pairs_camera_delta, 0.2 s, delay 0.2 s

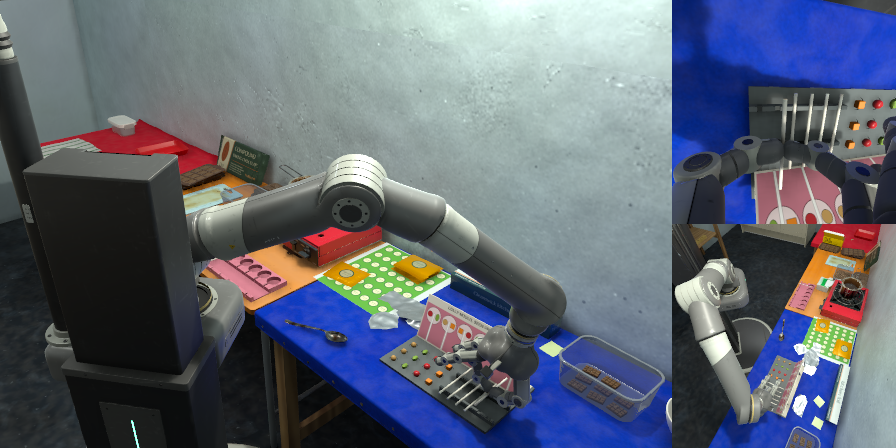R 321 350 1196, -16 78 61, -65 -55 53, 0, tips 0 -12 158, 30 114 166, 0 8 160, -30 113 166. Base. Camera 917, -1 -89 -46

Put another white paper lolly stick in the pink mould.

position x=-38 y=-30 z=+21 rotation rx=-0.2 ry=+0.2 rz=-0.4 thumb thumb_x=+0 thumb_y=+1 thumb_z=-1 index index_x=+0 index_y=+0 index_z=+0 middle middle_x=+0 middle_y=-3 middle_z=-2 ring ring_x=+0 ring_y=-1 ring_z=-1 | base forward=+0 left=+0 turn_left=+0.0
